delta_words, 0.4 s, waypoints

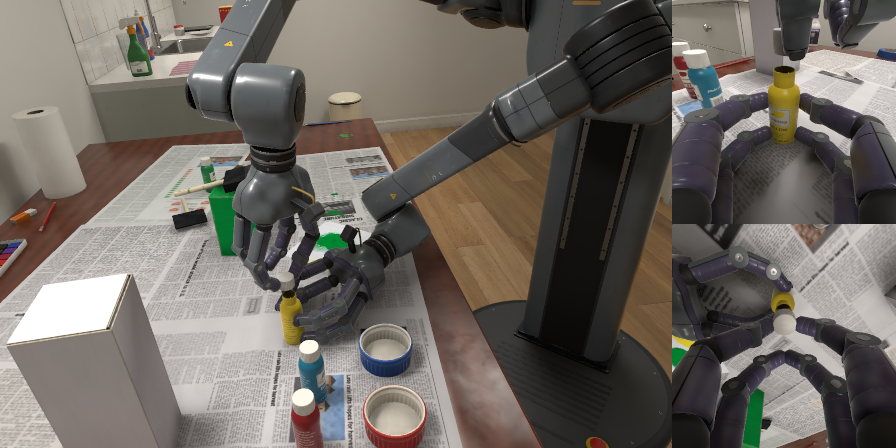R -121 409 590, -12 99 6, -69 -4 -72, 19, tips 22 -18 175, 22 20 175, -22 7 176, -22 -6 176. L -97 500 576, -73 19 -66, -67 0 74, 26, tips 22 22 175, 22 -23 175, -22 -22 175, -22 22 175. Camera 536, -3 49 87, 100 7 0

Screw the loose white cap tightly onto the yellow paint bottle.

R left 2 up 4 away 1 tipaway 0 close 15t500520491i500469485m500469482r500531481 L right 0 close 15t500480491i500529487m500527488r500472487
